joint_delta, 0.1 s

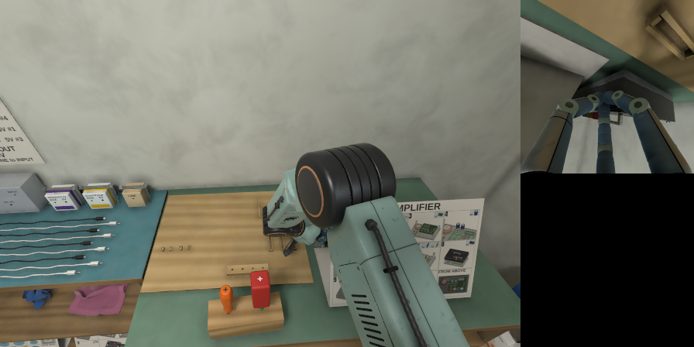R joints -18 50 98 -76 50 75, 554 -4 60, 32 -65 -69, 95 21 25, 2, tips 0 -13 148, 8 -3 145, -6 -3 145. Torso joints 301. Base. Camera 52 210 762, 76 -1 -65, -2 -100 0

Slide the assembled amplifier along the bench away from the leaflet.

R505508482509503488498t500507497i494506499m504504499 B500500500
